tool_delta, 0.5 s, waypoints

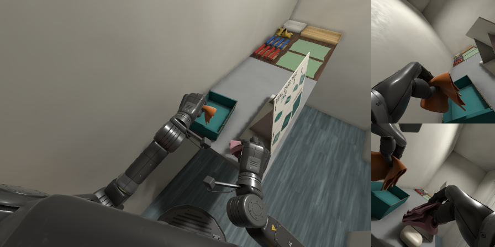R 211 469 258, 28 67 69, 25 -75 62, 2, tips 12 40 123, 27 54 126, 3 59 127, -13 52 122, -27 51 109. L 65 430 414, 34 70 64, -33 72 -61, 3, tips 18 -36 125, 21 -55 127, 3 -53 126, -12 -47 121, -28 -49 110. Base. Head 14 52. Camera 1431, 0 79 61, 100 0 0

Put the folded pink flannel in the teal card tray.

R500500500500499501498t507533483i492482491m501488494r500498499l500500500 L514444559499497496497t502463481i498524489m502512494r499500500l500500500 B500501500 E501500
